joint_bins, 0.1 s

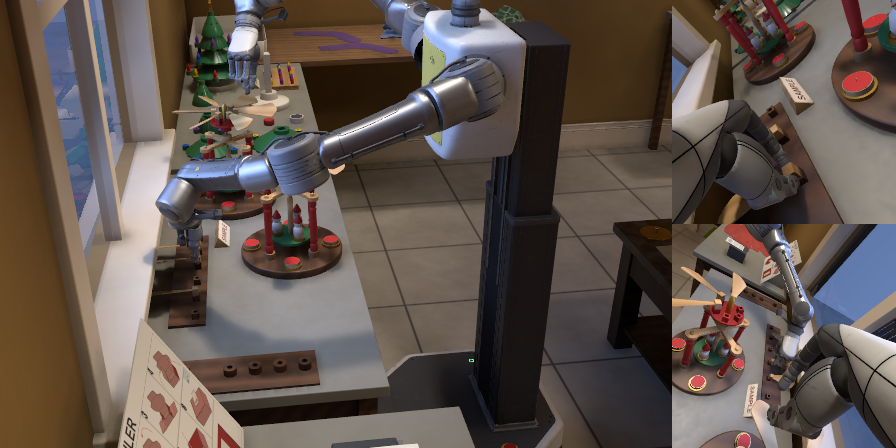R joints 92 89 -82 123 120 -49 -23, 544 -259 371, 0 0 -100, 35 94 0, 10, tips 16 32 134, 17 69 136, 7 47 80, -11 44 71. L joints 71 27 -83 62 116 -46 -58, 702 25 42, 0 0 -100, 0 100 0, 1, tips 17 -38 134, 17 -64 135, 7 -47 77, -11 -44 68. Torso joints 775. Base. Camera 543 1747 1015, -9 -88 -47, -99 12 -2

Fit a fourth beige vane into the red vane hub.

128 128 128 128 128 128 128 24 128 128 128 128 128 128 128 128 128 128 128 128 129 129 128 130 128 127 130 0 128 128 128 128 128 128 128 128 126 128 128 127 128 128 128 128
